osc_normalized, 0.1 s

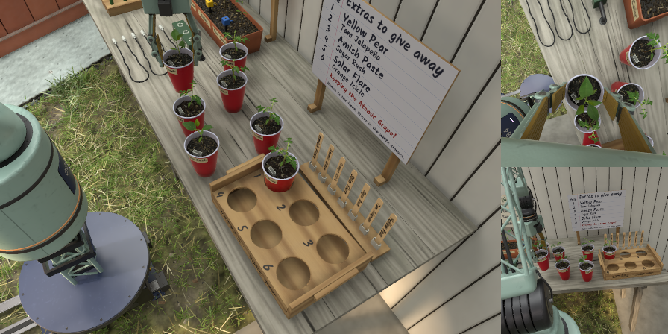R 553 109 973, 0 0 -100, 90 -44 0, 89. Base. Camera 291 -800 1672, 29 52 -80, 87 -48 1

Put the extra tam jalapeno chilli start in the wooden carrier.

[0.004, -0.023, 0.148, 0.000, 0.000, 0.000, 0.05, 0.000, 0.000, 0.000]
